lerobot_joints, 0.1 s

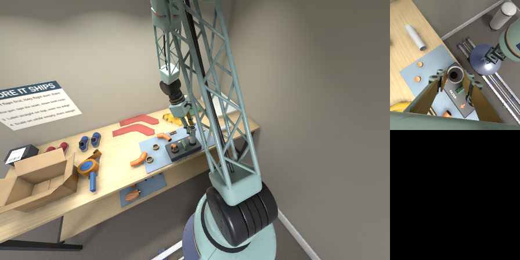R joints 18 36 126 -27 34 -24, 506 -249 201, -29 -17 -94, -50 86 0, 44. Torso joints 226. Base. Camera 39 156 856, 51 -47 -73, -68 -73 0
{"j1.pos": 18.3, "j2.pos": 36.1, "j3.pos": 126.1, "j4.pos": -27.0, "j5.pos": 34.3, "j6.pos": -23.9, "grip.pos": 25, "t1.pos": 226.1, "forward.pos": 0.0, "left.pos": 0.0, "turn_left.pos": 0.0}

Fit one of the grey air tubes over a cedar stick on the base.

{"j1.pos": 18.3, "j2.pos": 36.1, "j3.pos": 126.1, "j4.pos": -27.1, "j5.pos": 34.3, "j6.pos": -23.9, "grip.pos": 37, "t1.pos": 226.1, "forward.pos": 0.0, "left.pos": 0.0, "turn_left.pos": 0.0}
